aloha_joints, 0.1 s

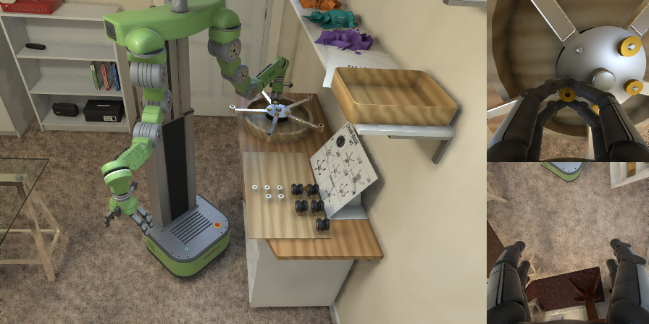R joints 52 -22 79 53 124 143 41, 325 -510 976, 0 0 -100, 86 52 0, 126, tips 18 -74 147, 18 74 147, -18 74 147, -18 -74 147. L joints 93 29 -2 78 131 132 169, 53 692 883, -1 0 -100, 65 -76 0, 0, tips 19 6 146, 18 -7 146, -18 -7 146, -18 6 146. Torso joints 785. Base. Camera 1109 -856 1978, -48 59 -65, 73 68 7
[1.623, 0.506, -0.031, 1.355, 2.287, 2.313, 2.948, 0.00, 0.019, 0.006, 0.146, 0.018, -0.007, 0.146, -0.018, -0.007, 0.146, -0.018, 0.006, 0.146, 0.908, -0.376, 1.379, 0.921, 2.163, 2.492, 0.712, 1.00, 0.018, -0.074, 0.147, 0.018, 0.074, 0.147, -0.018, 0.074, 0.147, -0.018, -0.074, 0.147, 0.785, 0.000, 0.000, 0.000]

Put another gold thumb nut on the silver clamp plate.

[1.622, 0.503, -0.034, 1.356, 2.295, 2.301, 2.955, 0.00, 0.018, 0.002, 0.145, 0.018, -0.003, 0.144, -0.018, -0.004, 0.145, -0.018, 0.003, 0.145, 0.908, -0.376, 1.379, 0.921, 2.163, 2.492, 0.712, 1.00, 0.018, -0.074, 0.147, 0.018, 0.074, 0.147, -0.018, 0.074, 0.147, -0.018, -0.074, 0.147, 0.785, 0.000, 0.000, 0.000]
